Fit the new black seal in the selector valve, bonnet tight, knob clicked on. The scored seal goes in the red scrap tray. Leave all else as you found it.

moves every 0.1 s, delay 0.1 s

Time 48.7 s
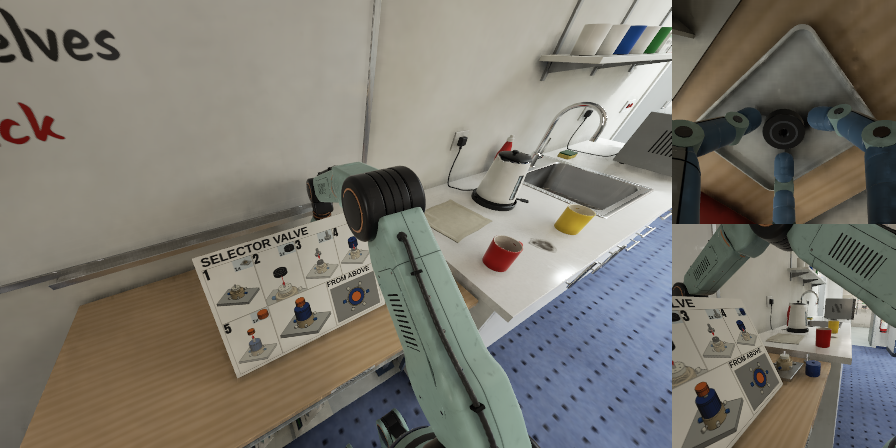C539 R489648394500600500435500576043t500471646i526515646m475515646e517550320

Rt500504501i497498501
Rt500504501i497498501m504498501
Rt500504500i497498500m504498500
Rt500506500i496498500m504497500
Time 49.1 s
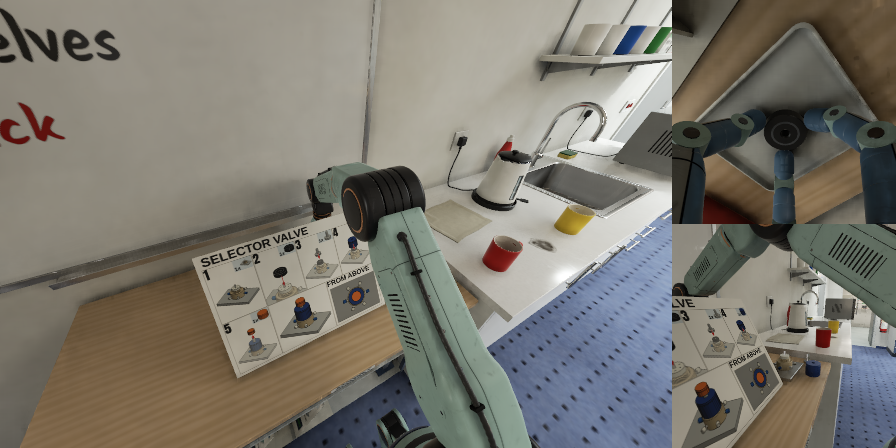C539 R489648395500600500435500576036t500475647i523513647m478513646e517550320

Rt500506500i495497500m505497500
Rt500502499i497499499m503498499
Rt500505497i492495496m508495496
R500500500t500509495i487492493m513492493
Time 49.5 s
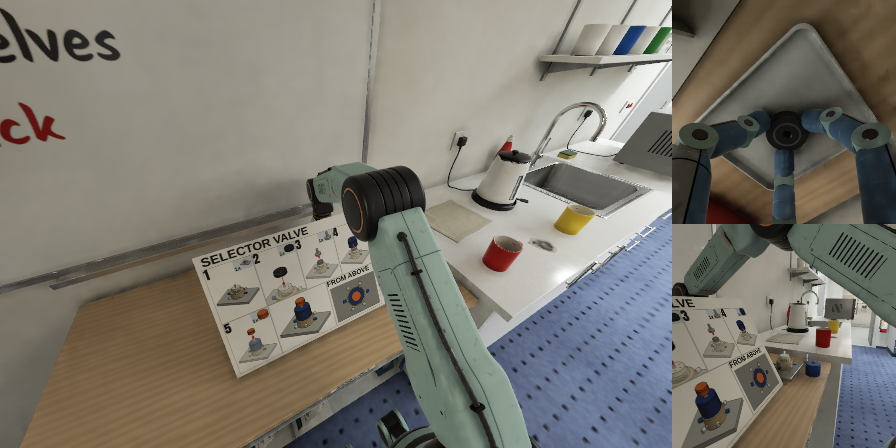C539 R489648395500600500435500576031t500478647i522513647m480512647e517550320

R500494499t500511495i486492493m514492493
R500482500
R500471500i487493494m513493494
R500457500
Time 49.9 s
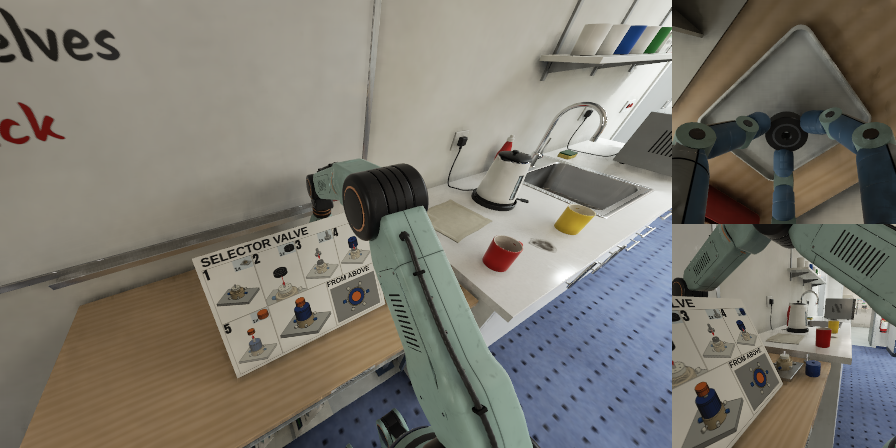C539 R489643395500600500435500576029t500479646i521512646m481511646e517548319

R500448501
R501451503
R505461506
R516465514
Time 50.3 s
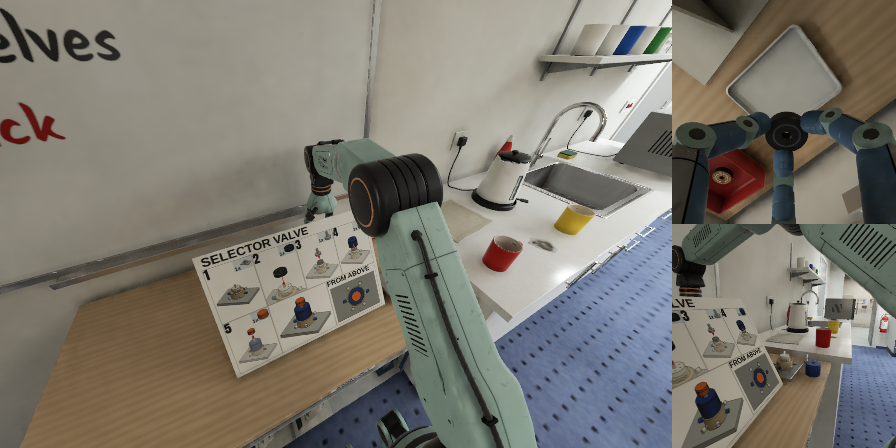C539 R490622395500600500435499576029t500479646i521512646m481511646e519543315

R529466519
R544471514
R555476505
R560484494i488492494m514494494
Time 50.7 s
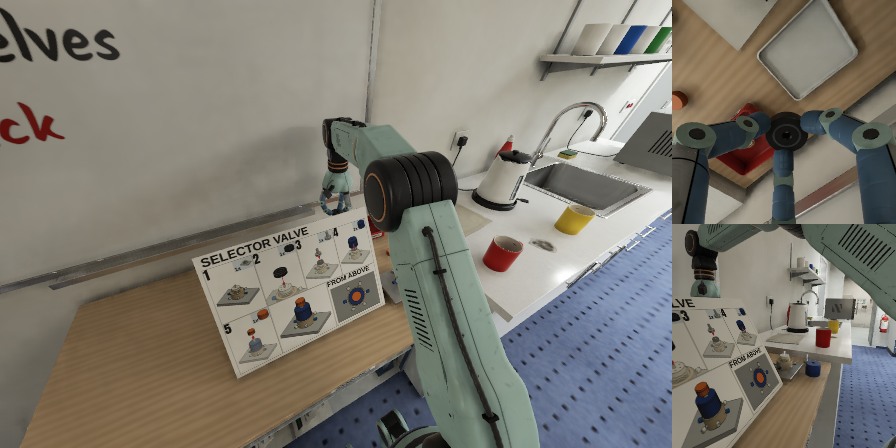C540 R505608401500600500435500576029t500479646i521512646m481511646e525543316

R560492485
R558499478
R556505473
R553511468
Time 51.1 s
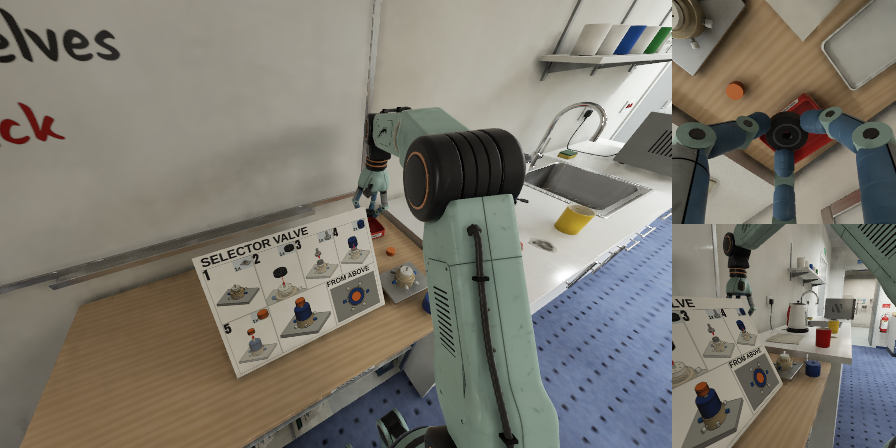C539 R532606393499600500435499576029t500479646i521511646m481511646e535533309

R549516463
R541521460
R535527457
R522532457
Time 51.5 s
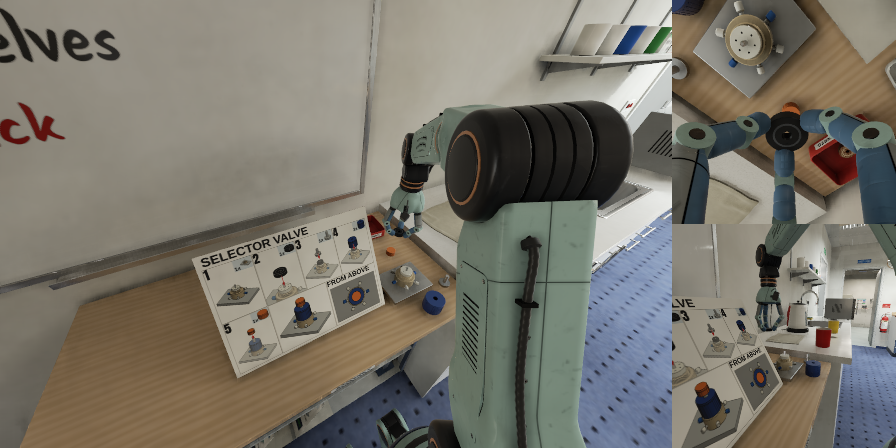C539 R552614376499600501435499576029t500479646i521511646m481511646e541524296

R510534459
R501526470
R497516483
R497508492
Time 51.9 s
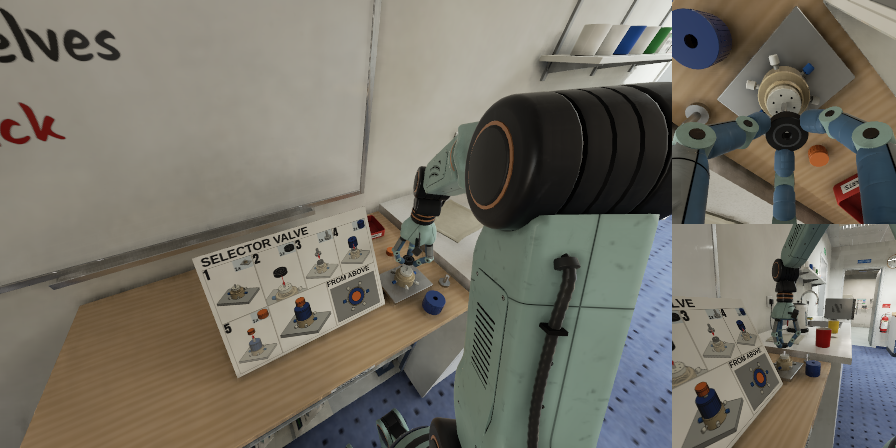C539 R556627361500600501435500576029t500479646i521511646m481511646e541519288

Ri486494494
R500500500
hold
R500501500
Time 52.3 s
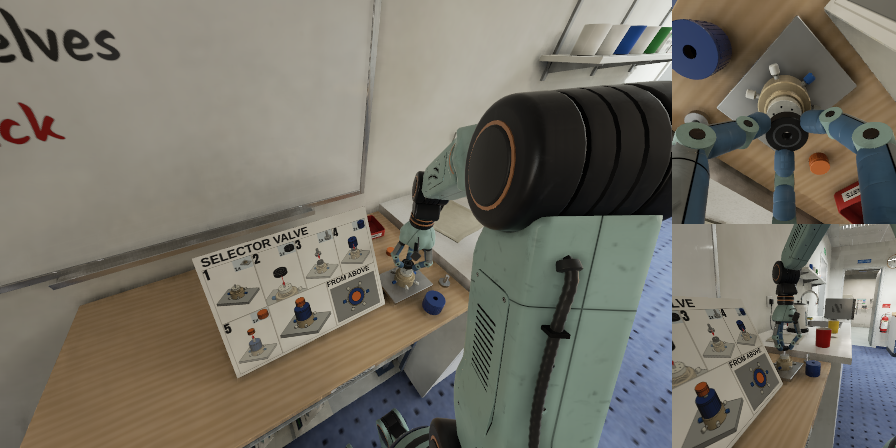C539 R555628360500600500435500576029t500479646i521512646m481511646e541519287

R501502499
R501504499
R501505499
R501506500
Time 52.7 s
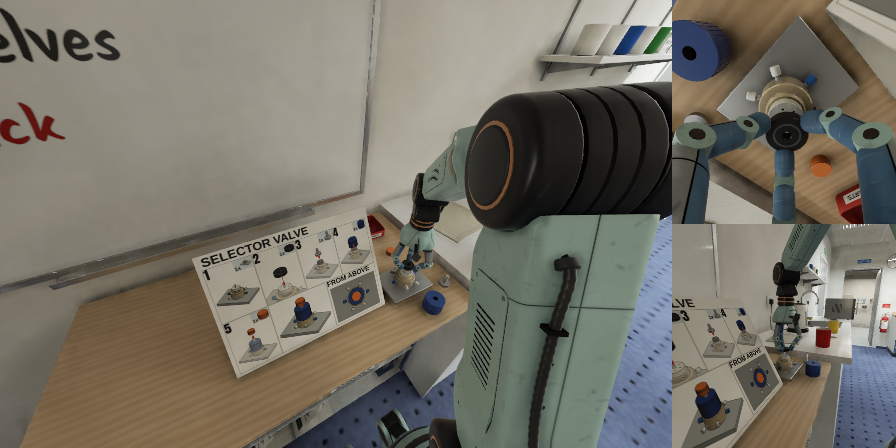C539 R555629360500600500435500576029t500479646i521512646m481511646e541519288

R500506500
R500505500
R500505500
R500505500
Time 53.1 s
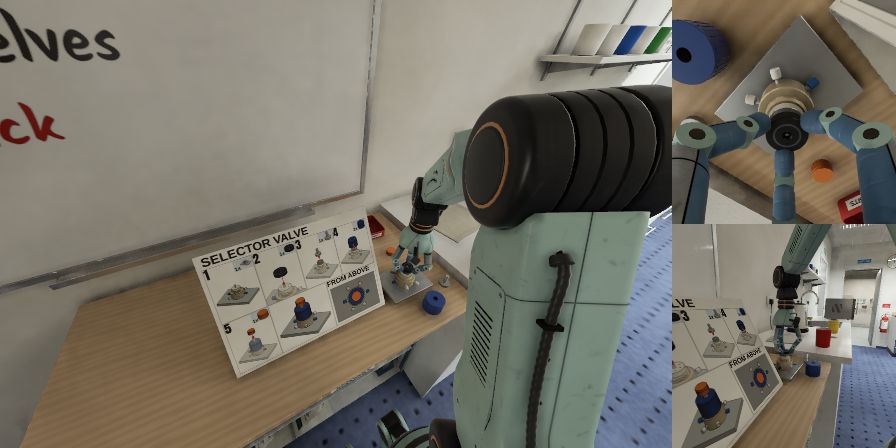C539 R556632360500600500435500576029t500479646i521512646m481511646e541520289

R500505500
R500505500
R500503500
hold
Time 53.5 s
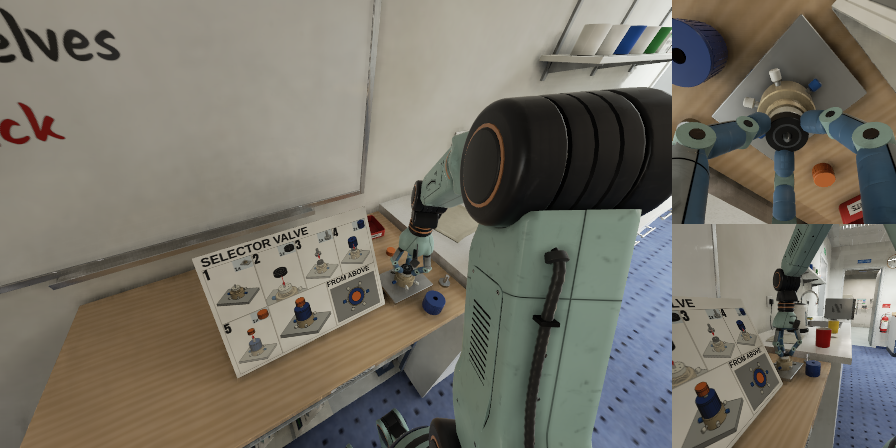C539 R556634360500600500435500576029t500479646i521512646m481511646e542520290

hold
Rt500505498i492496497m508496497
R500500500t500501500i499500500m501500500
R500498500t500498500i502501500m498501500
R500494500t500496500i503502500m497502500
R501486500t500491500i506504500m493504500
R505481500t500498500i501500500m499500500
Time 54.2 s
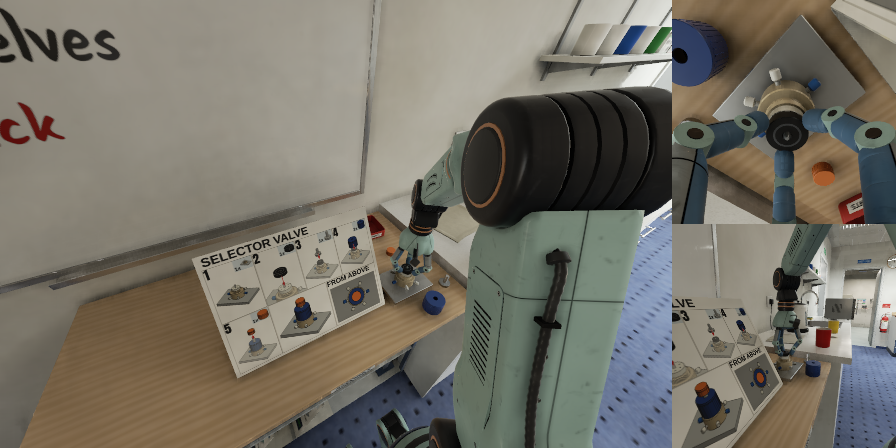C539 R555632360500600500435500576034t500477646i523513646m479513646e541520289

R517484500i497499500
R530493500i496498500
R542505500
R551515500
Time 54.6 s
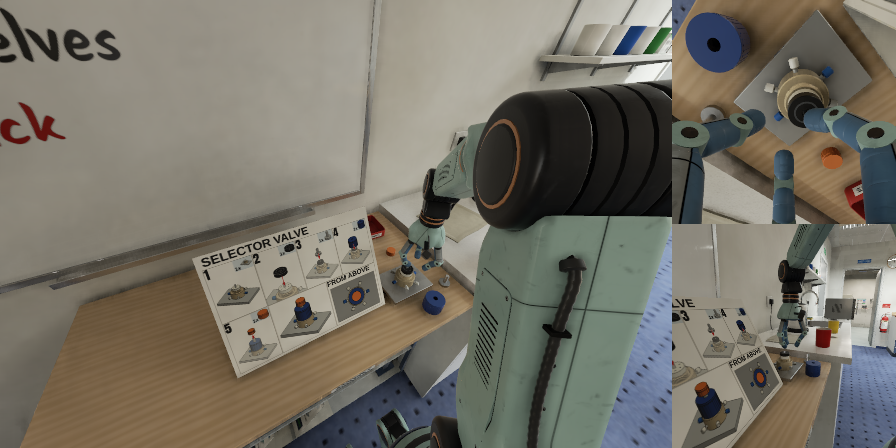C539 R563626359500600500435500576036t500474646i523513646m477513646e543519287

R550521500500501500500
R543522500
R530518500
R517512500
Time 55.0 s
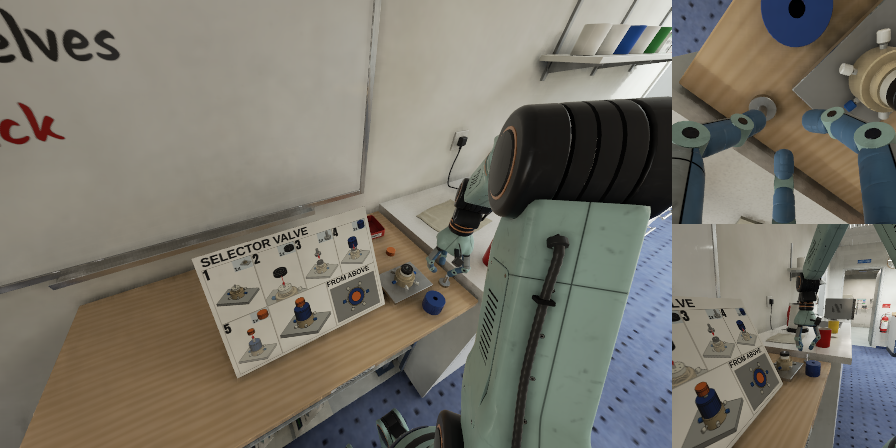C539 R584634359499600500436500577035t500475646i522513646m478513646e551523295

R507507500
R502502500
hold
hold
